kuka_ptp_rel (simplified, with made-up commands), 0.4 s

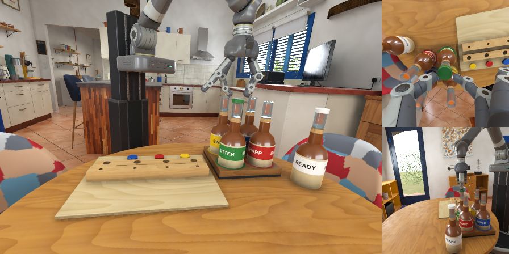R joints 5 42 -6 89 -8 56 117, 673 -87 311, 3 2 -100, -82 -57 -4, 36, tips 0 -31 176, 30 120 161, 0 29 178, -30 119 162. Torso joints 887. Camera 936 -707 348, -58 77 -26, 79 61 5

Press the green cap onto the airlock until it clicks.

PTP_REL {A1 0.10, A2 -0.28, A3 -0.02, A4 0.24, A5 0.00, A6 0.04, A7 -0.15}
GRIP(19.8)
SET_thumb({thumb_x 0.0, thumb_y 6.5, thumb_z 0.0})
SET_middle({middle_x 0.0, middle_y -5.7, middle_z 0.0})
